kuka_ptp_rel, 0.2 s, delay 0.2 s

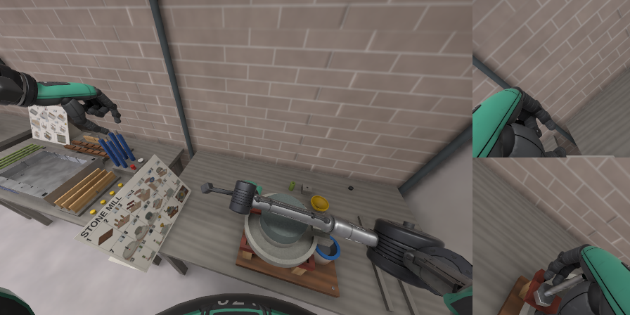R joints 40 27 -72 114 9 -97 85, 399 -27 284, 0 0 -100, 97 -26 0, 42, tips 15 19 125, 24 75 126, 6 75 125, -10 41 64, -21 39 58. L joints 17 60 16 118 78 -80 -1, 448 330 579, 23 -11 -97, -88 41 -26, 13, tips 15 -27 124, 15 -68 125, 7 -43 74, -10 -40 66, -22 -39 59. Torso joints 445. Base. Head 0 42. Camera 84 0 791, 74 0 -67, 0 -100 0

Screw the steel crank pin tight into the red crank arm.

R: PTP_REL {A1 0.66, A2 2.83, A3 -0.16, A4 2.01, A5 2.03, A6 4.77, A7 -5.13}
R: GRIP(42.0)
L: PTP_REL {A1 0.06, A2 0.03, A3 -0.08, A4 0.05, A5 -0.03, A6 0.01, A7 0.08}
L: GRIP(13.5)
